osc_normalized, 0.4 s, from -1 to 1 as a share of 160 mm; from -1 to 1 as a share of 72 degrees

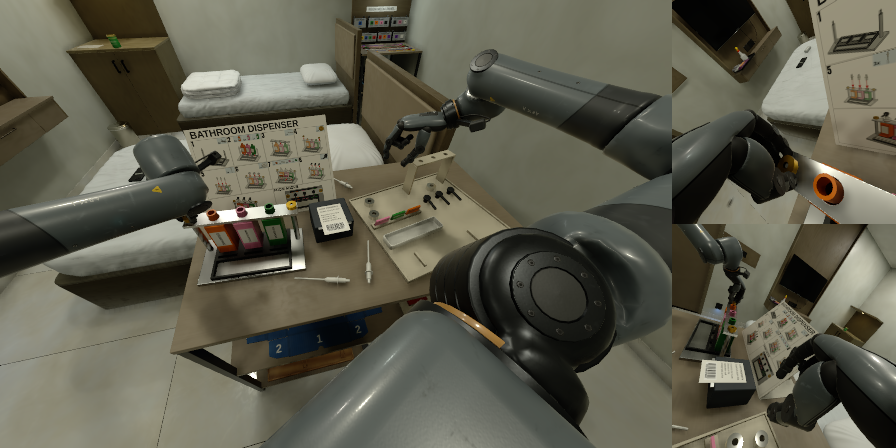R 432 -501 242, 16 30 -94, 82 48 30, 19, tips 17 22 124, 26 72 125, 6 44 75, -13 40 67. L 652 5 158, 0 0 -100, -89 -45 0, 17, tips 16 -30 123, 25 -65 125, 6 -62 124, -13 -41 61. Base. Head -38 48. Camera 112 -49 564, 53 -41 -74, -62 -79 0

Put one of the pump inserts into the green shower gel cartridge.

[0.000, 0.000, 0.000, 0.000, 0.000, 0.000, 0.60, 0.000, 0.000, 0.000, 0.000, 0.000, 0.000, 0.000, 0.000, 0.000, 0.000, 0.000, 0.000, -0.004, 0.006, -0.002, -0.002, 0.002, -0.600, 0.96, 0.000, 0.000, 0.000, 0.000, 0.000, 0.000, 0.000, 0.000, 0.000, -0.001, -0.007, -0.026, 0.000, 0.000, 0.000, 0.000, 0.000]
